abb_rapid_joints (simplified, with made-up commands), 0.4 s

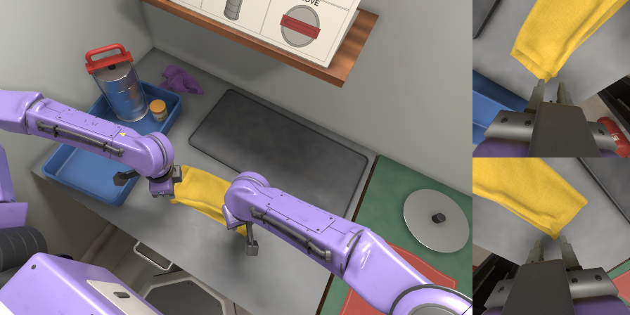R joints 125 14 53 114 -47 -64 46, 391 -20 78, 0 0 -100, 78 -62 0, 36. L joints 112 62 61 136 -62 -91 47, 355 193 78, 0 0 -100, -77 -64 0, 28. Torso joints 683. Base. Camera 219 -79 798, 40 22 -89, 55 -84 4
T_ROB_R: MoveAbsJ [124.8,13.8,53.0,113.6,-47.2,-64.3,46.3], v10, fine, tool0;
T_ROB_R: g_MoveTo 35.9;
T_ROB_L: MoveAbsJ [112.1,62.4,61.2,136.0,-62.3,-91.1,47.4], v10, fine, tool0;
T_ROB_L: g_MoveTo 27.8;
Set_torso [683.3];
Set_base [0.0,0.0,0.0];

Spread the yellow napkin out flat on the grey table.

T_ROB_R: MoveAbsJ [125.1,17.6,52.3,115.4,-48.2,-64.8,47.5], v40, fine, tool0;
T_ROB_R: g_MoveTo 49.9;
T_ROB_L: MoveAbsJ [112.1,58.1,61.2,133.4,-62.0,-89.2,55.3], v50, fine, tool0;
T_ROB_L: g_MoveTo 49.8;
Set_torso [684.2];
